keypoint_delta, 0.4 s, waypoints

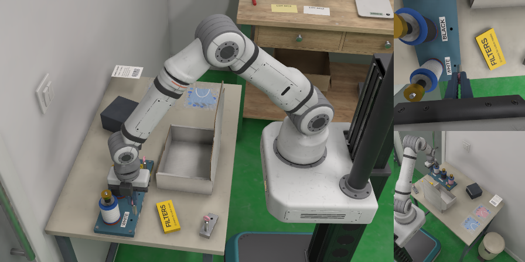R -187 1073 815, 1 100 1, 99 -1 -12, 4. Base. Camera 1182, 0 70 72, 100 0 0

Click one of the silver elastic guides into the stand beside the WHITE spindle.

R495502500503499499494499500 B501500500
